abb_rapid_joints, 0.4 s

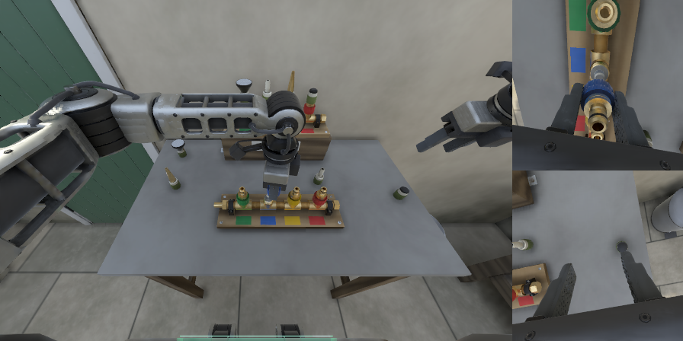R joints 76 86 -67 111 -96 80 25, 427 -415 223, 34 0 -94, 0 -100 0, 54. L joints 83 7 -91 95 -97 89 167, 378 -46 124, 0 0 -100, 98 -18 0, 34. Torso joints 474. Base. Head 0 49. Camera 118 0 494, 66 0 -75, 0 -100 0
T_ROB_R: MoveAbsJ [75.8,86.1,-67.1,111.2,-96.1,80.3,24.9], vmax, fine, tool0;
T_ROB_R: g_MoveTo 53.6;
T_ROB_L: MoveAbsJ [83.0,7.4,-90.8,94.6,-96.9,88.7,166.9], vmax, fine, tool0;
T_ROB_L: g_MoveTo 33.9;
Set_torso [474.2];
Set_base [0.0,0.0,0.0];
Set_head [0.0,49.0];

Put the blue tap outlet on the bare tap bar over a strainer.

T_ROB_L: MoveAbsJ [82.2,8.8,-91.6,95.4,-97.8,87.9,165.3], vmax, fine, tool0;
T_ROB_L: g_MoveTo 24.0;
Set_base [0.0,-0.1,0.0];
Set_head [-0.1,48.9];
